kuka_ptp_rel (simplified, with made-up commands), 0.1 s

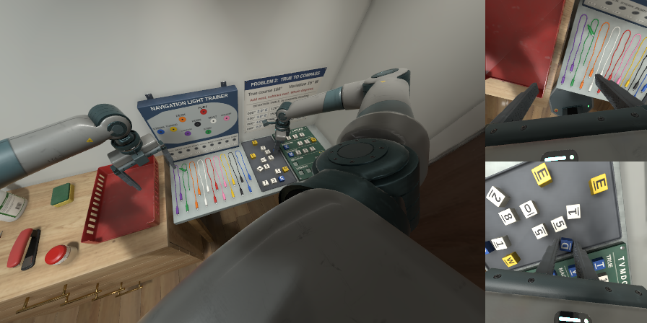R joints 52 81 -88 96 79 -55 -20, 427 -601 31, 0 0 -100, 63 -78 0, 33. L joints 86 14 -95 98 -95 84 -95, 560 -21 222, 0 0 -100, 0 -100 0, 128. Torso joints 855. Base. Camera 110 -53 750, 43 -39 -81, -67 -74 0

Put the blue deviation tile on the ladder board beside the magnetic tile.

R: PTP_REL {A1 -0.02, A2 -0.08, A3 0.01, A4 -0.16, A5 0.14, A6 0.00, A7 -0.15}
R: GRIP(0.0)
